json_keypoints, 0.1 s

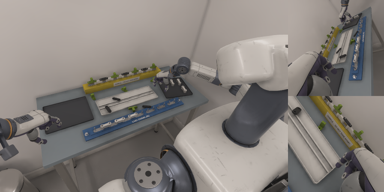R 597 -203 79, -1 1 -100, 91 41 0, 44, tips 15 6 125, 15 87 126, 7 43 74, -10 40 66, -21 39 59. L 420 410 202, 13 -22 -97, -49 84 -26, 34, tips 15 -13 124, 15 -80 125, 7 -43 74, -10 -40 66, -22 -39 60. Base. Camera -21 321 712, 62 -41 -67, -49 -87 8
{"right": {"points": [597.8, -204.0, 199.1, 567.2, -216.0, 79.2, 626.1, -189.7, 78.9], "thumb": [15.3, 5.9, 124.6], "index": [15.0, 87.4, 125.6], "middle": [6.6, 43.1, 74.4], "ring": [-9.8, 40.3, 65.9], "little": [-21.0, 38.7, 59.4]}, "left": {"points": [404.0, 436.6, 317.6, 406.4, 432.5, 194.7, 432.6, 387.4, 208.6], "thumb": [15.1, -12.9, 124.5], "index": [14.6, -80.4, 125.3], "middle": [6.5, -43.4, 74.1], "ring": [-10.2, -40.2, 66.3], "little": [-21.8, -38.6, 59.7]}, "base": [0.0, 0.0, 0.000]}

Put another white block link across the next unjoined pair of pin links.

{"right": {"points": [620.1, -259.1, 199.1, 587.4, -263.2, 79.2, 651.5, -254.1, 78.9], "thumb": [15.2, 5.5, 124.6], "index": [15.0, 87.9, 125.5], "middle": [6.7, 43.2, 74.5], "ring": [-10.1, 39.8, 66.3], "little": [-20.8, 38.7, 59.4]}, "left": {"points": [404.2, 436.9, 317.2, 406.4, 433.0, 194.2, 432.9, 387.5, 208.2], "thumb": [14.4, -12.3, 124.5], "index": [14.6, -80.6, 125.3], "middle": [6.5, -43.4, 74.2], "ring": [-10.3, -40.2, 66.3], "little": [-21.5, -38.6, 59.9]}, "base": [0.0, 0.1, 0.000]}
